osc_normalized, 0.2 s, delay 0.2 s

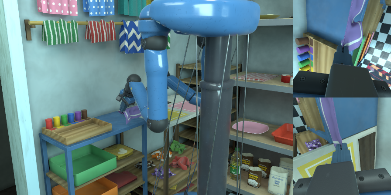R 433 -108 861, 55 9 -83, 83 0 55, 2. L 432 100 862, 54 -9 -83, -84 0 -55, 2. Base. Camera -748 1151 1323, 66 -71 -24, -73 -68 -1

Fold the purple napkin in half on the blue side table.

[0.004, -0.004, -0.136, -0.001, 0.098, 0.001, 1.00, 0.002, 0.000, -0.133, 0.001, 0.110, -0.005, 0.95, 0.000, 0.000, 0.000]
